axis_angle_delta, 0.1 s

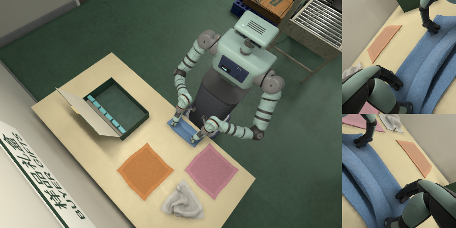R 487 -85 20, -9 -1 -100, 99 11 -9, 42, tips 12 12 104, 18 67 105, 3 66 105. L 493 88 20, -10 2 -100, -97 21 10, 35, tips 13 -15 104, 17 -62 105, 4 -62 105. Base. Camera 949 142 1257, -35 -22 -91, -65 75 7

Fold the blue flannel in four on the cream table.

right position: -0.2 -0.1 -0.2; rotation: 0.10 -0.99 0.01 0.7; gripper: 5.5; thumb: 0.0 -0.6 0.0; index: 0.0 0.7 -0.1; middle: 0.1 0.7 0.0
left position: -0.2 0.1 -0.1; rotation: 0.12 -0.99 0.05 0.5; gripper: 5.4; thumb: 0.0 1.0 0.0; index: 0.1 -1.1 0.0; middle: 0.0 -1.0 0.0
base: 0.0 0.0 0.0
